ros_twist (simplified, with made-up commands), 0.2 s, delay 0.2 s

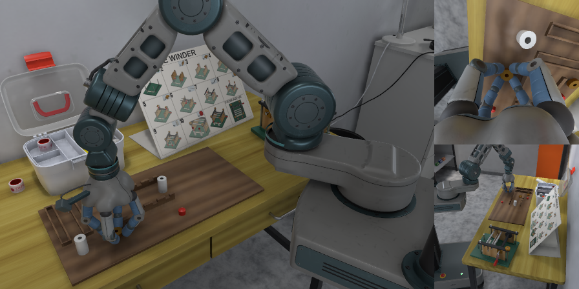R 529 245 39, 0 0 -100, 58 -81 0, 22, tips 0 -20 157, 21 0 157, 0 21 157, -21 0 157. Base. Camera 32 637 624, 44 -73 -52, -86 -52 0

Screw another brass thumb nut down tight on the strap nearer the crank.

twist: {linear: {x: -0.073, y: -0.176, z: 0.038}, angular: {x: 0.00, y: -0.01, z: 0.52}}
gripper: {position: 0.006}
thumb: {thumb_x: 0.000, thumb_y: 0.000, thumb_z: 0.000}
index: {index_x: 0.000, index_y: 0.000, index_z: 0.000}
middle: {middle_x: 0.000, middle_y: 0.000, middle_z: 0.000}
ring: {ring_x: -0.005, ring_y: 0.000, ring_z: 0.006}
cmd_vel: {linear: {x: 0.000, y: 0.000}, angular: {z: 0.00}}
